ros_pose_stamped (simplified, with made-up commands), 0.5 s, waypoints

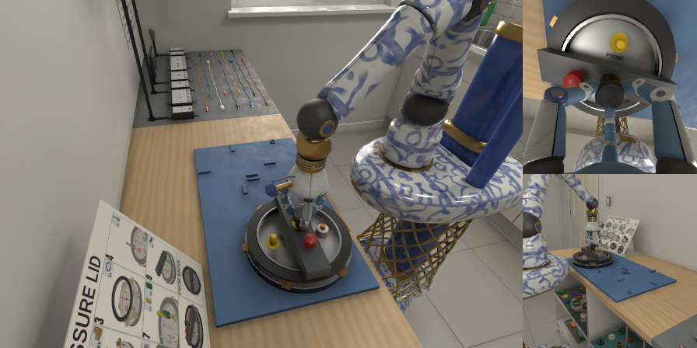R 454 165 125, 0 1 -100, -27 -96 -1, 38, tips 0 -27 146, 24 14 146, -23 14 146. Base. Camera 674 587 639, -20 -74 -64, -97 25 3
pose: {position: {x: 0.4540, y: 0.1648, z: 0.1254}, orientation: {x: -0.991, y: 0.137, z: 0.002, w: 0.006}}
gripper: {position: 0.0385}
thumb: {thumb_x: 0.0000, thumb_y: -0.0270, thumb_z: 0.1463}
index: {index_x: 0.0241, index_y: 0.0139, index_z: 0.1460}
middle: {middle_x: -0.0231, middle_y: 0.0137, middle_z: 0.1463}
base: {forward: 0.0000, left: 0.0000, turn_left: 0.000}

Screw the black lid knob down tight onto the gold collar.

pose: {position: {x: 0.4542, y: 0.1648, z: 0.1260}, orientation: {x: -0.900, y: 0.436, z: 0.000, w: 0.006}}
gripper: {position: 0.0235}
thumb: {thumb_x: 0.0000, thumb_y: -0.0143, thumb_z: 0.1420}
index: {index_x: 0.0098, index_y: 0.0067, index_z: 0.1401}
middle: {middle_x: -0.0090, middle_y: 0.0038, middle_z: 0.1404}
base: {forward: 0.0000, left: -0.0001, turn_left: 0.000}
